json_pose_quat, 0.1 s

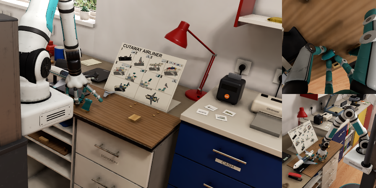R 464 194 41, 23 2 -97, -97 -8 -23, 35, tips 0 -26 147, 113 -37 129, 15 21 146, -15 21 147, -113 -36 129. Base. Camera -449 -786 661, 77 51 -39, 60 -79 13
{"arm": {"position": [0.464, 0.194, 0.041], "rotation": [0.085, -0.732, 0.671, -0.078], "gripper": 0.035, "thumb": [0.000, -0.026, 0.147], "index": [0.113, -0.037, 0.129], "middle": [0.015, 0.021, 0.146], "ring": [-0.015, 0.021, 0.147], "little": [-0.113, -0.036, 0.129]}, "base": [0.000, 0.000, 0.000]}

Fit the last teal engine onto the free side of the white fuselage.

{"arm": {"position": [0.464, 0.194, 0.040], "gripper": 0.033, "thumb": [0.000, -0.024, 0.147], "index": [0.112, -0.037, 0.129], "middle": [0.015, 0.020, 0.146], "ring": [-0.013, 0.019, 0.147], "little": [-0.113, -0.037, 0.130]}}
